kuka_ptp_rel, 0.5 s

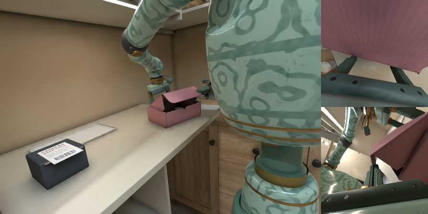R joints 40 34 -65 71 -50 78 -82, 414 -63 995, -14 99 -1, 59 8 -80, 2. L joints 74 9 -94 50 106 -77 71, 567 71 931, 6 -14 -99, -14 98 -15, 96. Torso joints 447. Base. Camera -232 472 1145, 87 -43 -25, -46 -88 -10

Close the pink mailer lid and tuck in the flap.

R: PTP_REL {A1 0.93, A2 -0.63, A3 0.97, A4 -0.57, A5 -0.87, A6 0.48, A7 -2.18}
R: GRIP(0.2)
L: PTP_REL {A1 -0.03, A2 0.46, A3 -0.14, A4 1.33, A5 -0.41, A6 0.09, A7 0.95}
